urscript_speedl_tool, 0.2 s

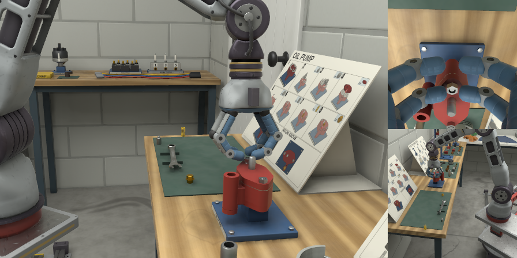R 99 249 708, 2 99 -12, 98 0 20, 13, tips 19 -14 130, 18 15 131, -18 15 130, -18 -15 130. Camera 343, 0 26 96, 100 -2 0

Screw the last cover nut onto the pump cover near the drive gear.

speedl(in_tool([-0.008, -0.036, 0.003, -0.01, -0.04, -2.00]), a=5)
rq_move(229)
set_thumb([0.000, 0.000, 0.000])
set_index([0.000, 0.000, 0.000])
set_middle([0.000, 0.000, 0.000])
set_ring([0.000, 0.000, 0.000])
